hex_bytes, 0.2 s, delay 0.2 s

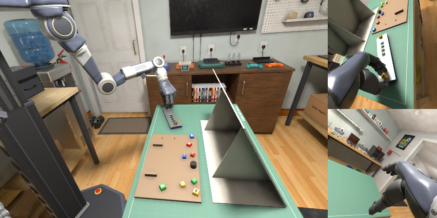R -226 220 106, 56 77 -32, 67 -64 -38, 96, tips 15 -12 123, 21 106 124, 4 106 125, -13 107 122, -28 104 102. L -15 436 812, -1 100 0, -46 0 89, 19, tips 14 -30 124, 24 -64 125, 6 -64 126, -10 -41 61, -21 -40 55. Base. Camera 471, -4 49 87, 100 7 0

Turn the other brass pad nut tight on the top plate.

80080080080080080000080080080080080080080080080080080080080080080080A8048008047F12DBCD980080080080080080080080080080180080E800800800800800800
